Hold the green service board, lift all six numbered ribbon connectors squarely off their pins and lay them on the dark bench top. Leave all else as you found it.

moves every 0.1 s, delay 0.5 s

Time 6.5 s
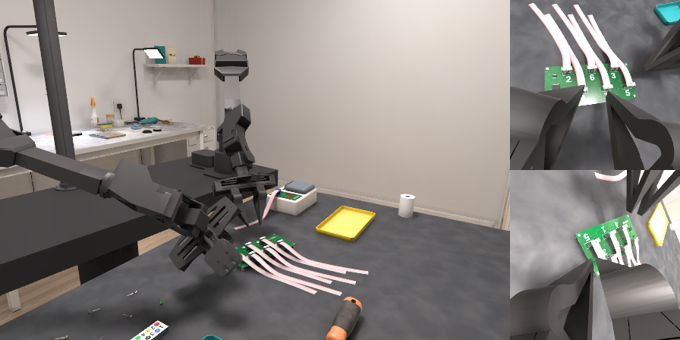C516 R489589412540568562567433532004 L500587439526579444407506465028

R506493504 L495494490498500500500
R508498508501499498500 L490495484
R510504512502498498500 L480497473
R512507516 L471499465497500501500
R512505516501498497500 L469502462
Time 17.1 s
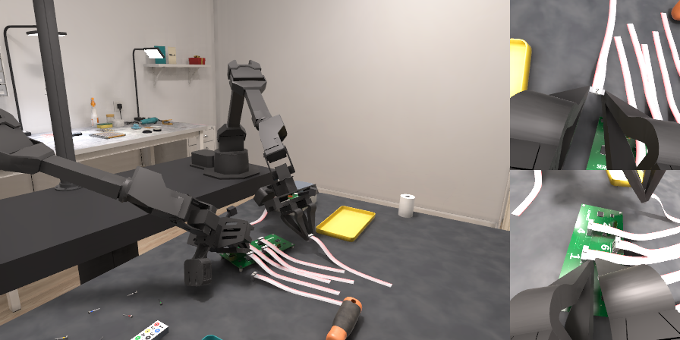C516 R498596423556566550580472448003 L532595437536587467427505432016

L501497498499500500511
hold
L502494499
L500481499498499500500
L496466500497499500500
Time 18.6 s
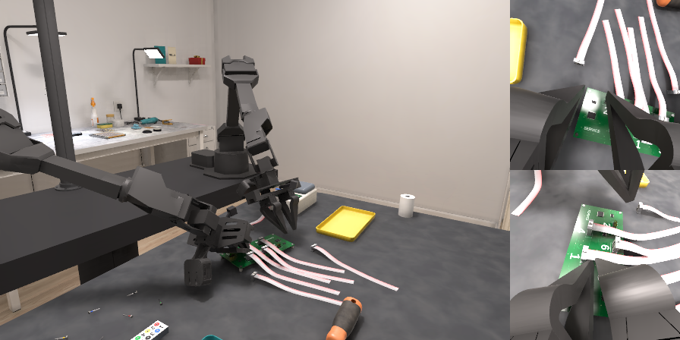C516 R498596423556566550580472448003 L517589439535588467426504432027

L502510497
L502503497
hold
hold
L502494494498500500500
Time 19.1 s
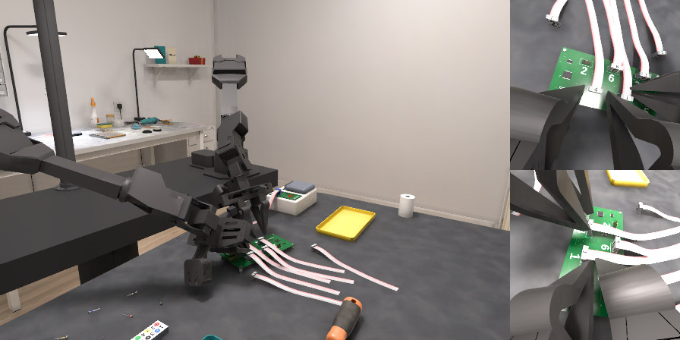C516 R498596423556566550580472448003 L503594440536587465424505435027

L503493492497500500500
L503492491
hold
L502491492497500500472
L501492493
hold
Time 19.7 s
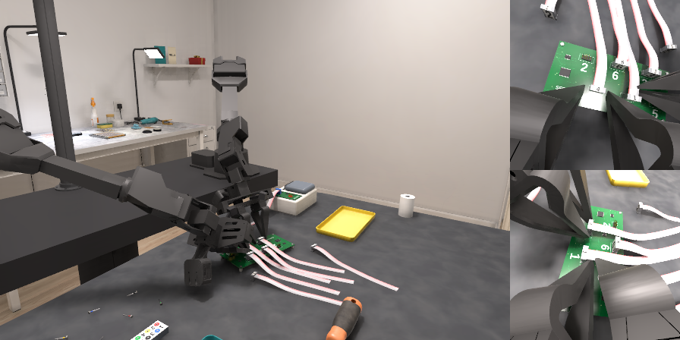C516 R498596423556566550580472448003 L503597440536587465424506435027

hold
L501485492496500500500
L501472489493500500500
L501461486491500500500
L501455484490500499500
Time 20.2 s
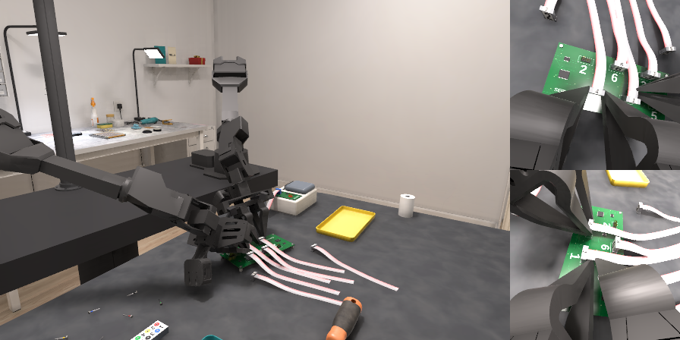C516 R498596423556566550580472448003 L504597439536587465424505435016

L501450483
R481548500 L501447483492499498500
L500453484493498498500
L500469491
L498476492
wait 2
L507487492497500500500
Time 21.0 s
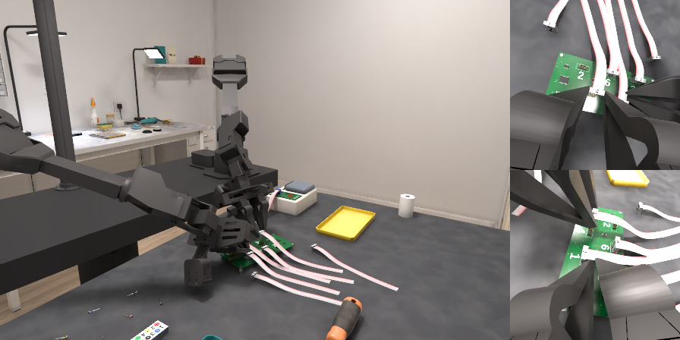C516 R498596423556566550580472448003 L504590437536585462424503435016

L517494491499500501500
L533497486500500501500
L547501483501499502500
L556502480500500502500
L557505479499500502500
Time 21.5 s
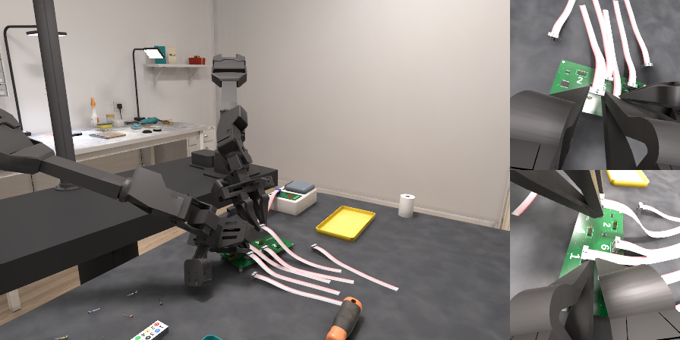C516 R498596423556566550580472448003 L504588437538585464425505434016

L545512480498501502500
L530519483
L514520488
L505516493498500500500
L502506495
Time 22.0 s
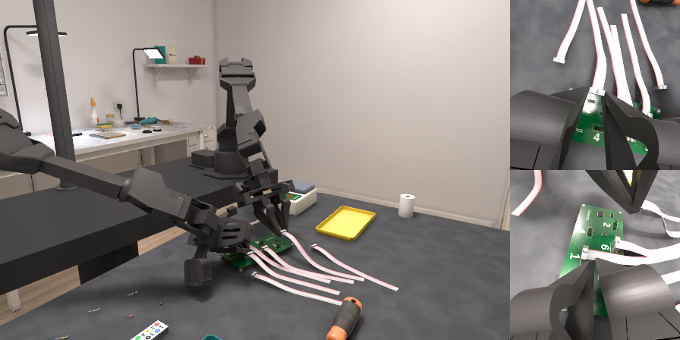C516 R498596423556566550580472448003 L518590433535587466424506436016

hold
hold
hold
L501496496498500499511
hold
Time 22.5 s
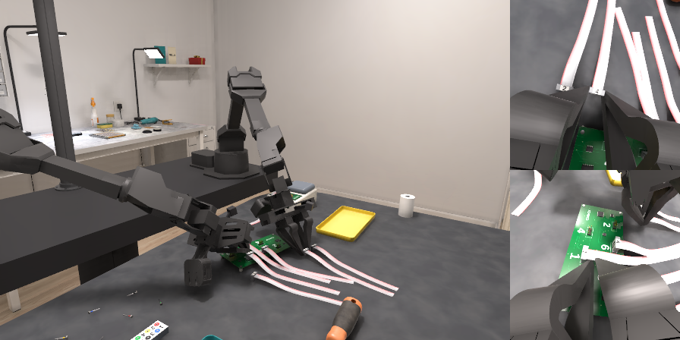C516 R498596423556566550580472448003 L527600430533588466424504436016

hold
hold
L501489498
L500475499498500500500
L494462499496502499500
L485450499494506497500
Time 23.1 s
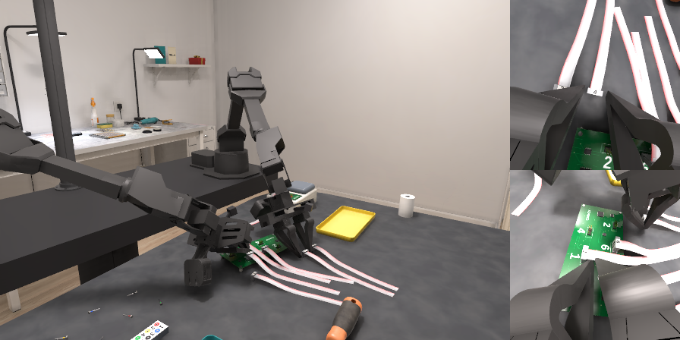C516 R498596423556566550580472448003 L527600429534587465424504436027

L471447495490513494500
L454458492488521492500
L446472490487525491500
L447483490487525493500
L461492491489520496500
L480502490492513498500
L494506491495506500500
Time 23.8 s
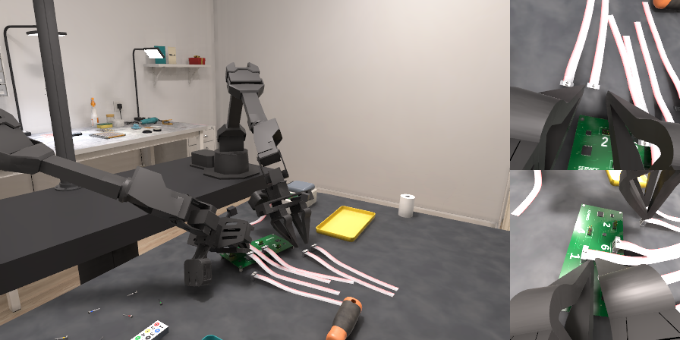C516 R498596423556566550580472448003 L524593431534586463421505439027

L500509492
L502509495
hold
hold
hold
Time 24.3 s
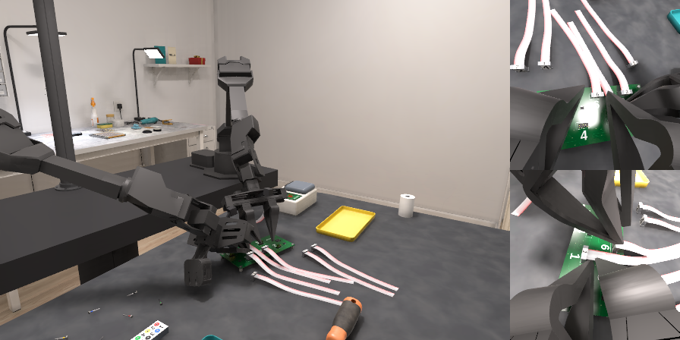C516 R498596423556566550580472448003 L506592429526579444407505464027

hold
L502492494497500500472
hold
hold
hold
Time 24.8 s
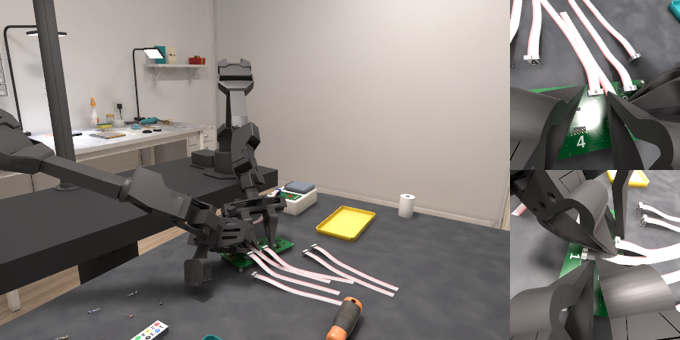C516 R498596423556566550580472448003 L506597428525579444406505466027

L501484492496500500500
L501469489493500499500
L501458487491500499500
L501450485490500498500
L500444483491498497500
L500441483493496496500
L499440483493495496500
L500453486494497497500
hold
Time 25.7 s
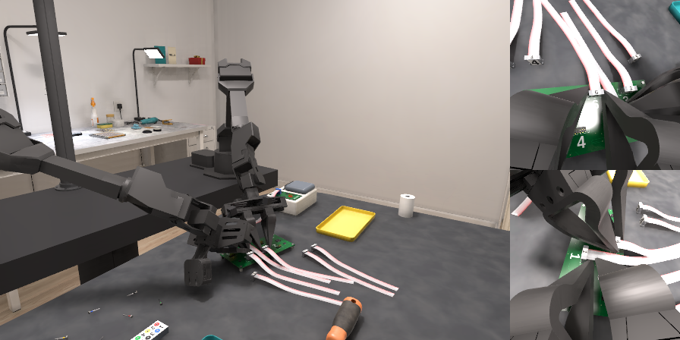C516 R498596423556566550580472448003 L506597428525579444406505465017

hold
hold
R488527500497498505500 L507486493498497500500
R496506501498499501500 L517495493501494502500
R503484501500500497500 L533501490505490505500
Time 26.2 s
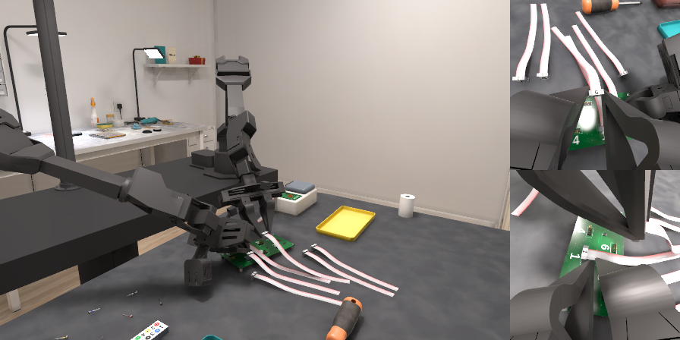C516 R498596423556566550580472448003 L506587426530577444408508461017

R509465501501500494500 L546509489508486508500
R506457498501498493500 L547515488506486508500
R500452499499493493500 L543523490504487508500
R496446495500489493500 L530521491501492505500
R494449487500487493500 L513515490
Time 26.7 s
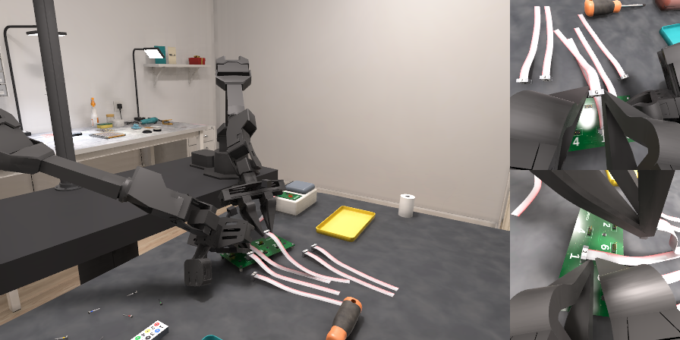C516 R498596423556566550580472448003 L507586425531578446409508459017

R494466482500488495500 L502505490
R495483483500491498500 L500497491
R498487490
R501487498
hold
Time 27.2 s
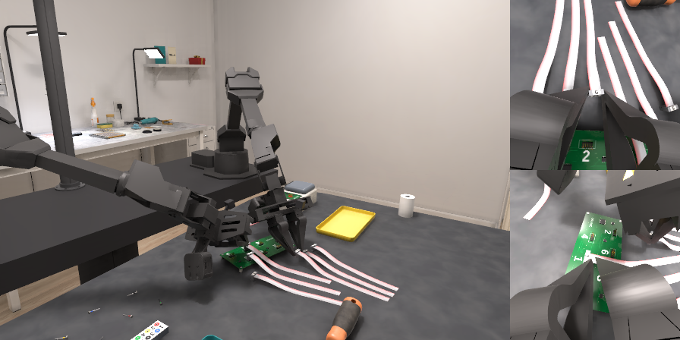C516 R497590423553565554583470454004 L523597423531586459416504447017

hold
R506495504 L500491493497501500511
R508503506500500497500 L500488493
R509507508 L499476494497500499500
R508509509499500498500 L497462497496500499500
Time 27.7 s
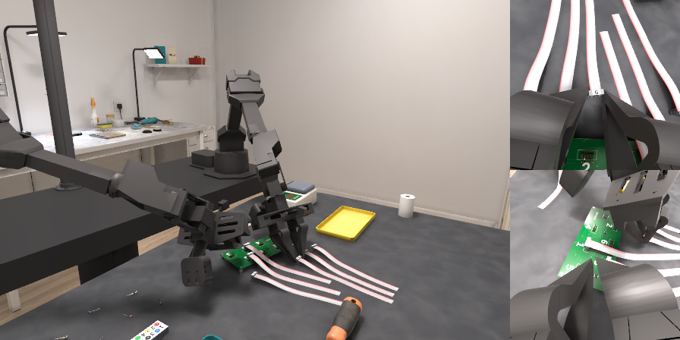C516 R494589417548566558588470462004 L523599422530586459416504446017

R498520508499499502500 L487451501495502496500
R488532504498499506500 L474443504492505494500
R486533502498499506500 L456453509490509492500
L442467513488513492500
L437478515488516494500
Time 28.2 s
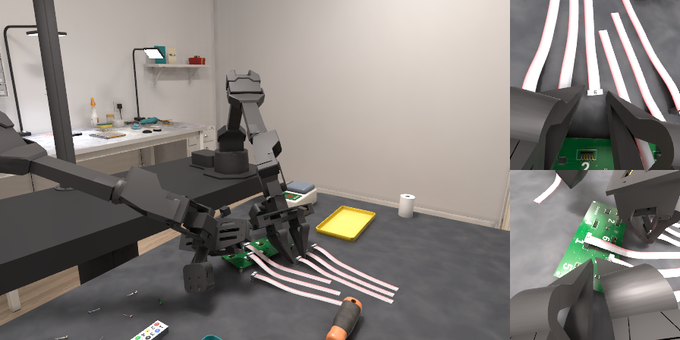C516 R494594418548566558588470462004 L522600422530587460415504447028

L442485515488517495500
L461498510492514498500
L480509503495509499500
L494510496
L500508492497502500500
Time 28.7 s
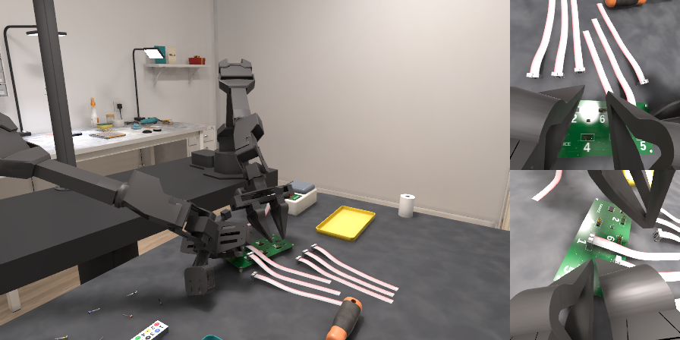C516 R494595420548566558588471462003 L509590427532581452412506452028

L501505493
L501498493
L501494493498501500500
hold
hold
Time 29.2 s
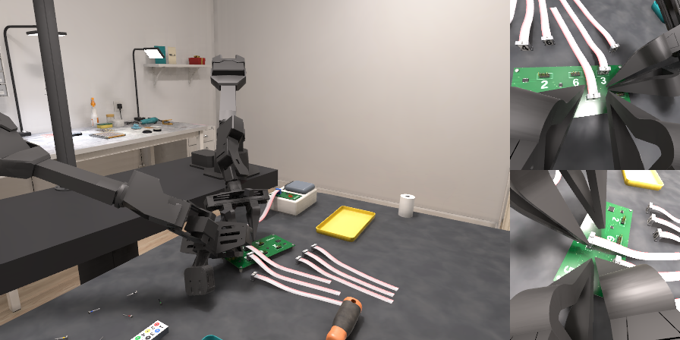C516 R494595420548566558588471461003 L497593431527577442407505464028

L502492494497500500472
hold
L500492494
L500492494
L500489494
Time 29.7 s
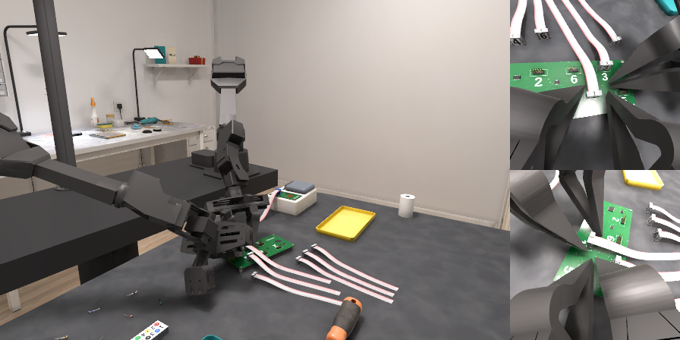C516 R494595420548566558588471461003 L496596430526577442406505465028

L500478491495500500500
L501465488492500500500
L500456486490499500500
L500449485490498499500
L500444484491496497500
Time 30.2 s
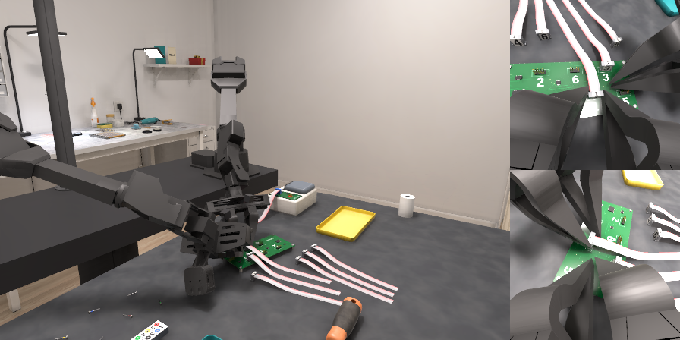C516 R494595420548566558587471461003 L497596430526577442406505465017

L499442483491495496500
L499444483491495496500
L500464489
hold
hold
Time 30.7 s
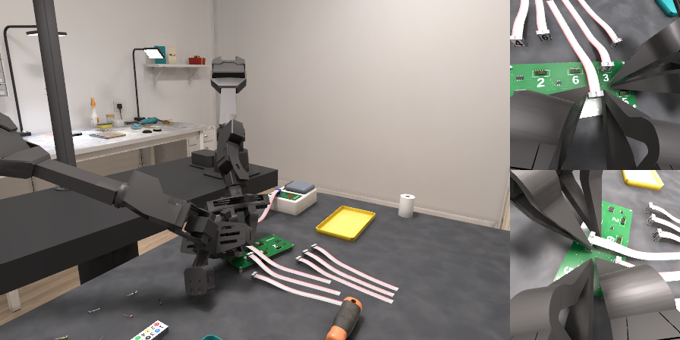C516 R494595420548566558587471461003 L497595430527577443407506465017

R497499501499499500500
R505470502500500494500
R504461500498497491500
R502458497494492487500 L501480492
R501454494489485481500 L507486489498497500500
R499455491485479476500 L516493485501494500500
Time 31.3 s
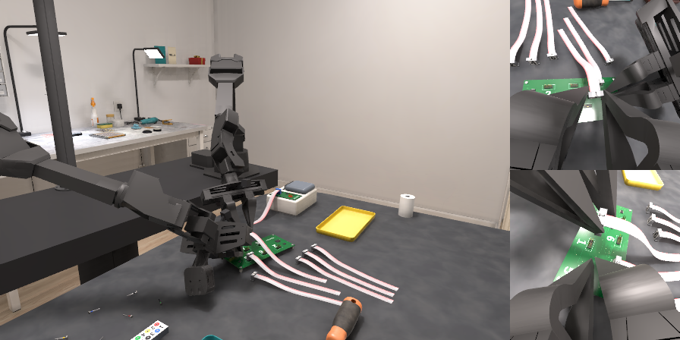C516 R494595420548566558587471461003 L497586428533574441409509460017

R499460488482475473500 L531498477505490502500
R499464487481474472500 L543504472507486505500
R500467488482475473500 L552504466507484509500
R500468491485479476500 L552507466506484512500
R501469494489484481500 L542514471504488511500
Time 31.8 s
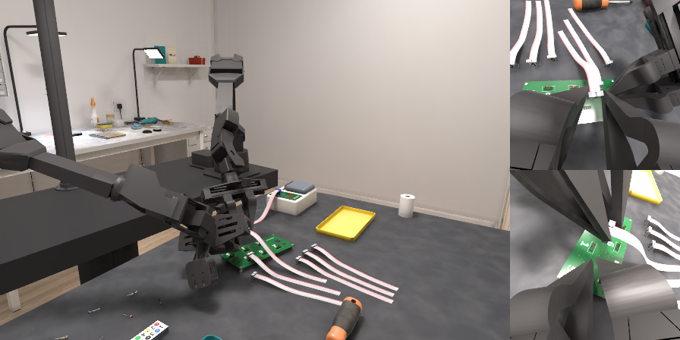C516 R493592420548566558587459474004 L497585427533574441409508459017

R502470496493489486500 L529519478501493509500
L515518485
R504471498498498493500 L506512489498499502500
L502502490
L501495491
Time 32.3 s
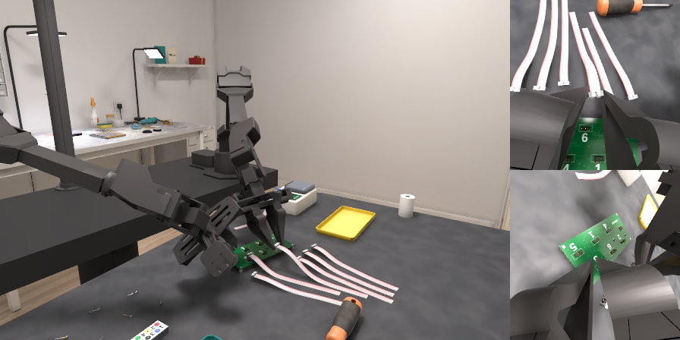C516 R491589415548565559571432518004 L514590417535583457416508446017

hold
hold
L501491494497500499511
hold
R505472499
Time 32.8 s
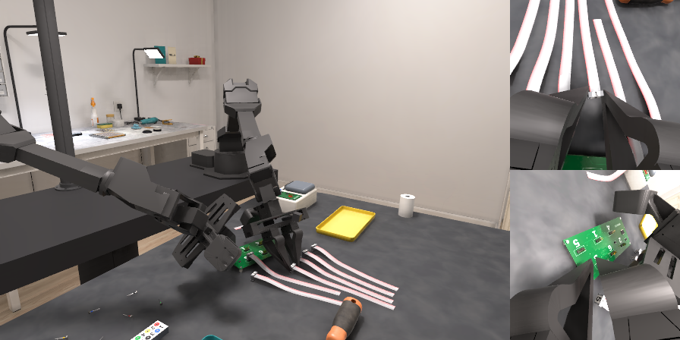C516 R491588415547566559565429527004 L519599414532586461418504442017

hold
L500489495
L499476496497500500500
L496462499496501500500
L486450503495504498500
R506474499500500495500 L475442506492508496500
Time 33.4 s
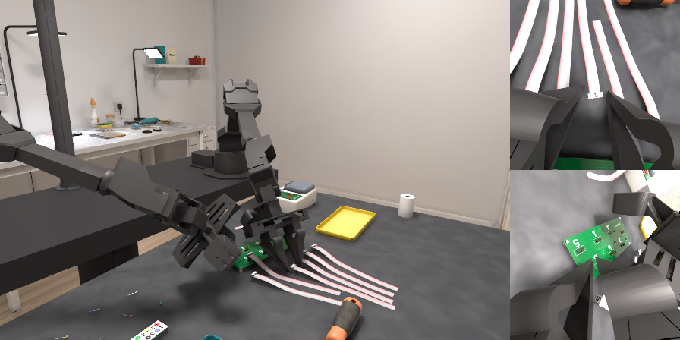C516 R491588415547566559565429527004 L519599413533586460419504442028

R507488502500500496500 L460450508490513495500
R508503505500501497500 L448465510489518494500
R509511507 L448478511489519495500
R509514508 L454486510489518497500
R508505507500500498500 L471498506492513498500
R507497504 L486508502495508499500
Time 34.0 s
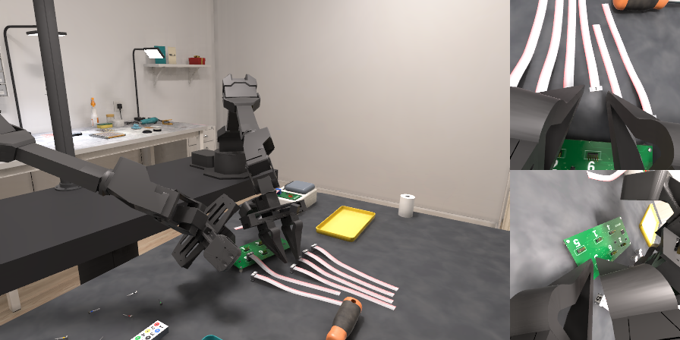C516 R490588415547566559565429527004 L517593416532586460417505444028

R502503501499499500500 L496507496
R495515500498499503500 L501505492497501499500
R489527500498498505500
R485538500497498507500
R484540500497498508500
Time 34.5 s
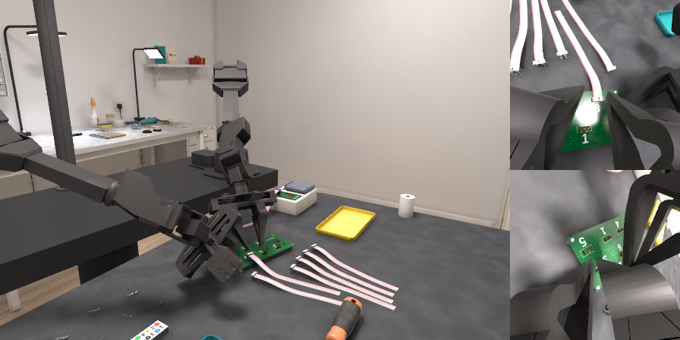C516 R491595416547566558566430527004 L499592421525580445407505463028

R483540500
hold
hold
L500491493497501500472
hold
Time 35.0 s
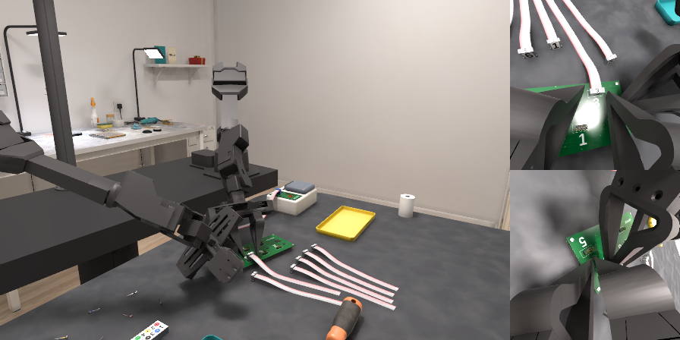C516 R492595416547566558566430527002 L498596421525579444406505465028

hold
L501491493497500500500
L501488493
L502474490494500500500
L502458487491500500500
L502448485490499500500
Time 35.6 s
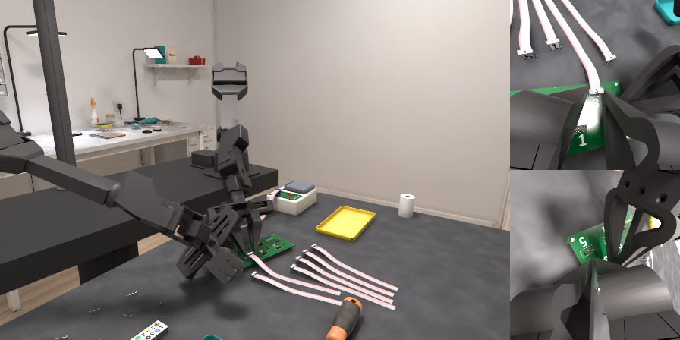C516 R492595416547566558566430527002 L498596421525579444406505466017

L502440483489499499500
L501436482490497498500
L501434482491496497500
L501434482
hold
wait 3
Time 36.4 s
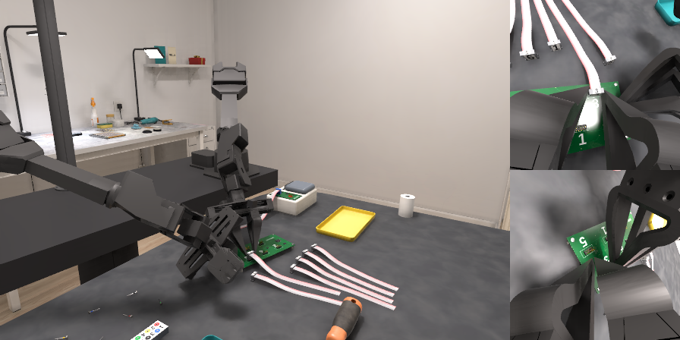C516 R492595416547566558566430527002 L498595421526580445407507465017

hold
R491520500498499504500
R498501500499500499500
R504483501500500496500
R507469501501501494500 L500477492496500500500
R502464495502504497500 L506486489499499500500
R495463489504510501500 L514496483503498501500
R487461486507519508500 L525509475507497505500
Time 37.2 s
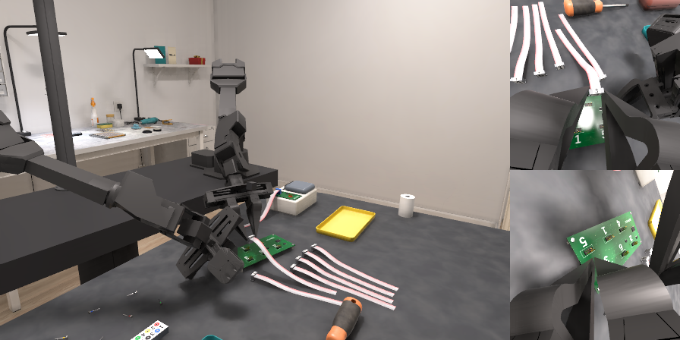C516 R492595416547566558566430527002 L498585419529577443408506462017

R483463486510527514500 L533519469510497508500
R483466492512533518500 L531522470508497509500
R484470499513536519500 L524524475504498508500
R485474506514537518500 L512520483
R485476510514536516500 L504512487
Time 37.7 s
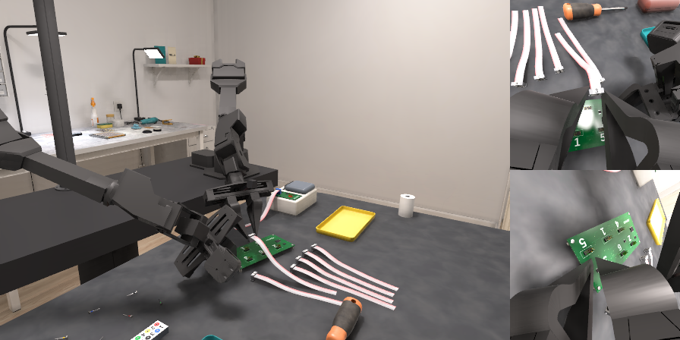C516 R490594416548566558568430523004 L499584417529577443408507462017

R487477510513533513500 L501502491
R489477508511530510500
R493477505508523506500
R497477503505516502500 L501493494
R500477502503508499500
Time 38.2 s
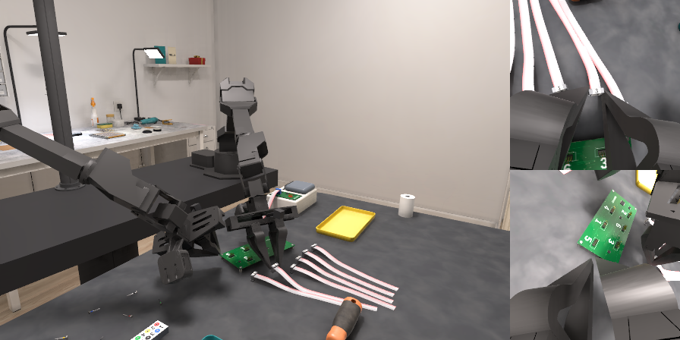C516 R482590412551572546586455475004 L509597409523586455408504461017

hold
hold
hold
L501493495498500499511
hold
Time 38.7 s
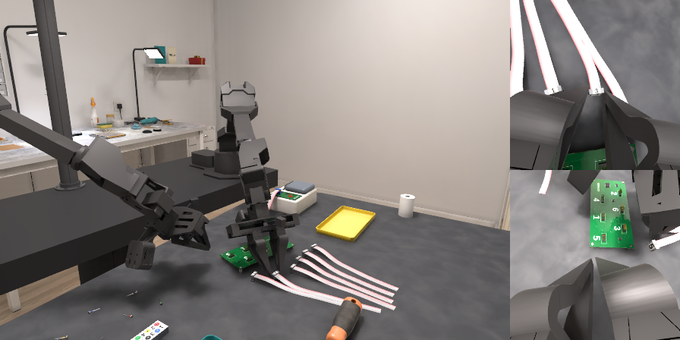C516 R476590416553577537575479437004 L509599408522586454408503461017

hold
hold
R506479501 L500487494497500500500
R511486505500500496500 L498473495496500500500
R517494510500500498500 L498456497495500500500
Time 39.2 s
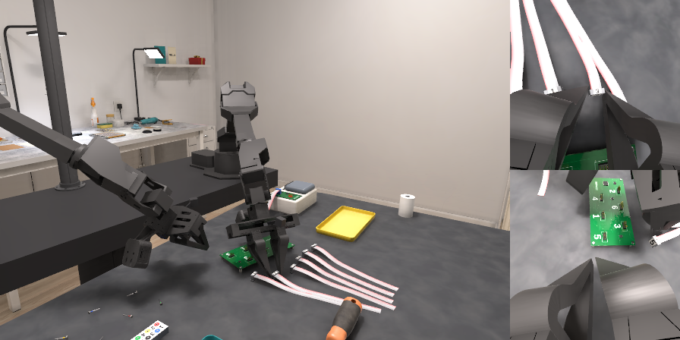C516 R476590416552577536573481434004 L509600408522586455408503461027

R527500516 L504441506
R531507521500500499500 L512428515
R528505518500500498500 L524430527496500499500
R520504513 L535439538496499499508
R508509506499499500500 L538450541
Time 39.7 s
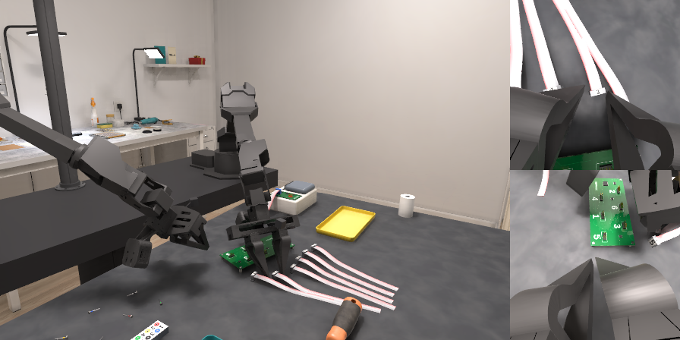C516 R476590416553577536573481434004 L509600408522587455408503461028

R501514500499499502500 L534458537496498499530
R506508497500497502500 L524465527
R513505494500494501500 L514470518495499499500
R519504491500490501500 L507474509
R522505487500488500500
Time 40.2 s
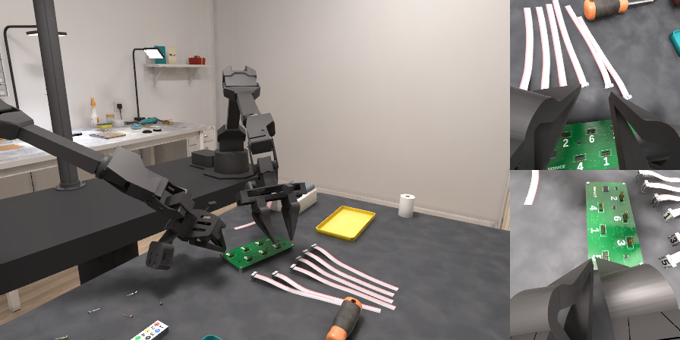C516 R484595421552577535572481434004 L515584418522587455407503462036

R520505486500489500500
R517501485499492499500
R515484487500496496500
R515466488500499493500
R510458488
